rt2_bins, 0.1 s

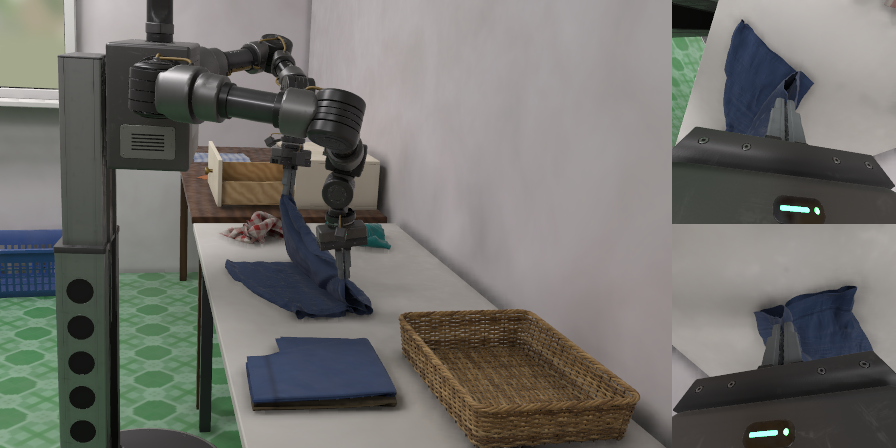R 494 -154 113, 13 11 -98, -98 -10 -14, 3. L 379 277 214, -7 -14 -99, 83 55 -14, 2. Base. Camera 246 -1867 666, 12 96 -24, 99 -11 6

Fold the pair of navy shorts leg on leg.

0 126 128 126 128 126 128 247 125 128 125 130 128 126 250 128 128 128
